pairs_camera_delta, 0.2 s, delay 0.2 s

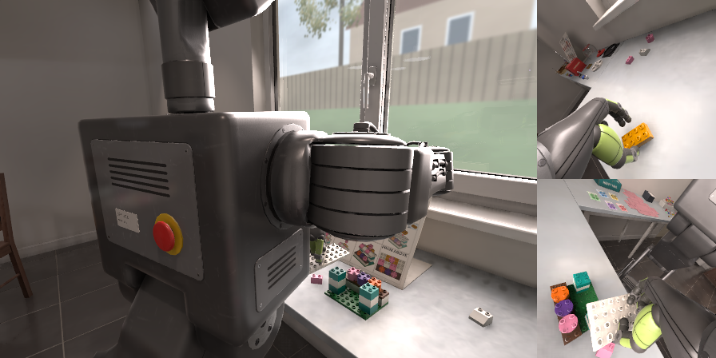R 138 204 721, 18 94 29, -30 33 -89, 15, tips 17 26 107, 17 68 108, 6 45 62, -10 43 56, -22 42 51. L -129 195 1080, 3 97 22, 9 22 -97, 44, tips 15 -17 124, 23 -76 125, 6 -76 125, -10 -40 66, -21 -39 60. Base. Camera 1234, -3 -97 -22

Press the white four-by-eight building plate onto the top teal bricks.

R: position x=+17 y=+3 z=-6 rotation rx=-0.1 ry=+16.8 rz=+6.1 grip=-15 thumb thumb_x=+1 thumb_y=+10 thumb_z=-4 index index_x=+2 index_y=-12 index_z=-5 middle middle_x=+0 middle_y=+0 middle_z=+0 ring ring_x=+0 ring_y=+0 ring_z=+0 little little_x=+1 little_y=-1 little_z=+1 | L: position x=+0 y=+0 z=+0 grip=-1 thumb thumb_x=+0 thumb_y=+0 thumb_z=+1 index index_x=+0 index_y=+0 index_z=+0 middle middle_x=+0 middle_y=+0 middle_z=+0 ring ring_x=+0 ring_y=+1 ring_z=+0 little little_x=+1 little_y=+0 little_z=+0 | base forward=+0 left=+0 turn_left=+0.0
